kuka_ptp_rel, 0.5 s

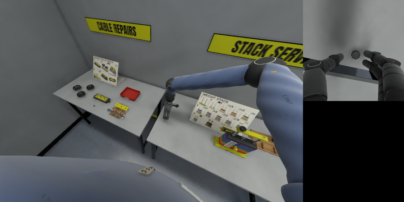R joints 90 2 -121 90 -59 -1 -11, 681 139 73, 0 -1 -100, -98 -17 1, 55, tips 0 -40 177, 15 38 178, -15 38 178. Torso joints 892. Base. Camera 130 34 885, 59 29 -75, 43 -90 0

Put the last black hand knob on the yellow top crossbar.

PTP_REL {A1 -0.51, A2 -0.75, A3 -0.27, A4 -1.15, A5 0.06, A6 0.17, A7 -0.69}
